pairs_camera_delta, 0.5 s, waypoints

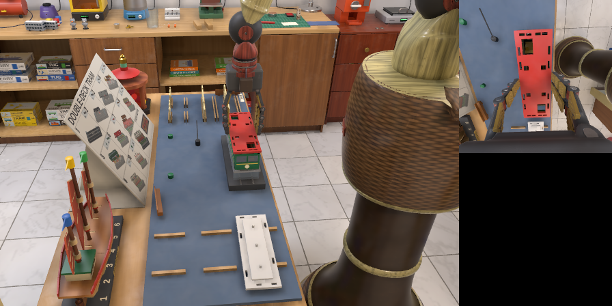R 36 -74 1147, -1 83 56, 99 -5 9, 73. Base. Camera 711, 1 -83 -56

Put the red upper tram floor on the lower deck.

position x=+0 y=+6 z=+5 rotation rx=+0.0 ry=+0.0 rz=+0.1 grip=-12 | base forward=+0 left=+0 turn_left=+0.0
